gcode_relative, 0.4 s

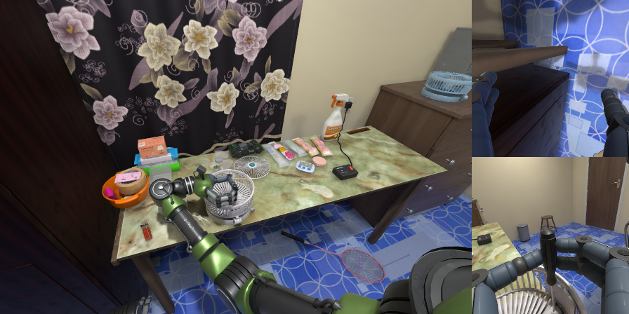R 534 -157 879, -56 -83 0, -83 56 0, 10, tips 0 -15 128, 12 13 130, -12 12 130. L 413 217 439, 50 -1 -87, -86 2 -50, 126, tips 0 75 145, 12 -74 147, -12 -74 147. Camera 116 -24 1354, 76 -23 -61, -29 -96 0

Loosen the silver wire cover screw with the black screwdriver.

T1 G91 G1 X1.2 Y-2.1 Z-0.4 A0.0 B0.0 C17.1 S0.0
